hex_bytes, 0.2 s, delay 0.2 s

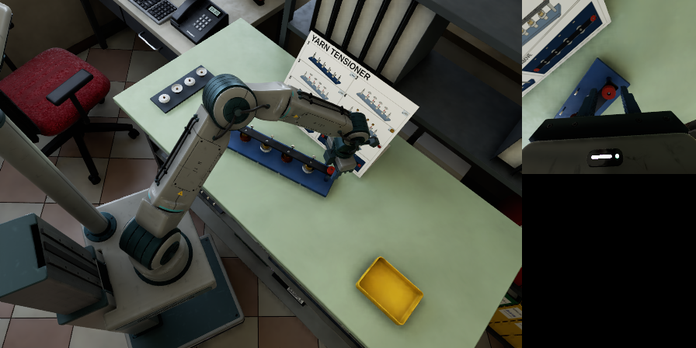R 295 944 506, 0 100 0, 27 0 -96, 42. Base. Camera 1040, 7 89 45, 100 -7 0

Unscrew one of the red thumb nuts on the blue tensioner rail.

8008008008008007F6D55800800800
